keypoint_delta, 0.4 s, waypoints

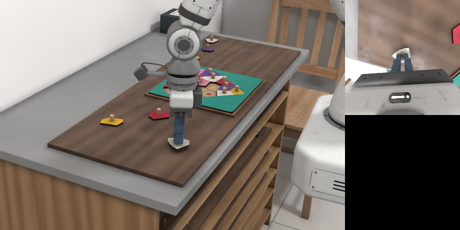R 38 579 1090, 0 100 0, -1 0 100, 9. Camera 617, 2 44 90, 100 -4 0

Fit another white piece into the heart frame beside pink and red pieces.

R499470529500501504500501495
